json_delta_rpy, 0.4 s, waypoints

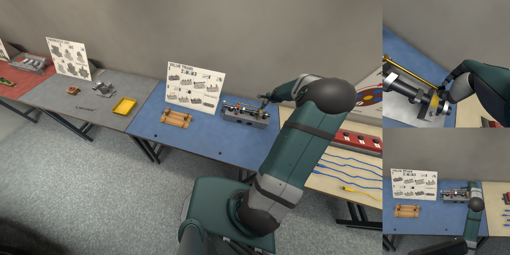R 693 -117 147, 0 0 -100, 98 -21 0, 6, tips 15 32 124, 17 61 125, 6 44 66. Base. Camera 8 191 780, 52 14 -84, 26 -97 0

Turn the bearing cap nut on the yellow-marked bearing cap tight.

{"arm": {"position": {"x": 0.1, "y": 0.0, "z": 0.0}, "grip": 0.00, "thumb": {"thumb_x": -11.6, "thumb_y": 5.1, "thumb_z": 0.0}, "index": {"index_x": 10.9, "index_y": -5.1, "index_z": 0.1}, "middle": {"middle_x": 0.0, "middle_y": 0.0, "middle_z": 3.0}}, "base": {"forward": -0.1, "left": 0.0, "turn_left": 0.0}}
